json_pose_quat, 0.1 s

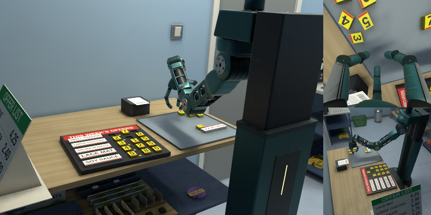R 601 -159 857, -2 0 -100, -62 78 1, 42, tips 0 -29 153, 25 15 152, -25 15 152. Base. Camera -674 781 1377, 79 -52 -32, -54 -84 5
{"arm": {"position": [0.601, -0.159, 0.857], "rotation": [0.011, 0.328, -0.944, -0.003], "gripper": 0.042, "thumb": [0.000, -0.029, 0.153], "index": [0.025, 0.015, 0.152], "middle": [-0.025, 0.015, 0.152]}, "base": [0.000, 0.000, 0.000]}

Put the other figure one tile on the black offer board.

{"arm": {"position": [0.616, -0.222, 0.851], "rotation": [0.006, 0.274, -0.962, -0.002], "gripper": 0.041, "index": [0.025, 0.015, 0.153], "middle": [-0.025, 0.014, 0.152]}}
